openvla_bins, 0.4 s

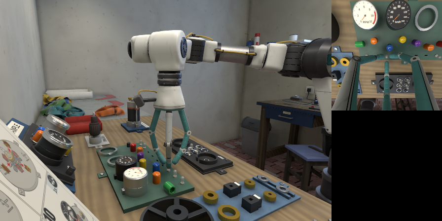R 9 136 533, 0 98 20, 4 -20 98, 19, tips 0 -16 199, 14 8 200, -14 8 199. Camera 1126, 1 -98 -20

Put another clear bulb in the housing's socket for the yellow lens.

128 134 129 128 128 128 28 128 128 128 128 128 128 128 128 128
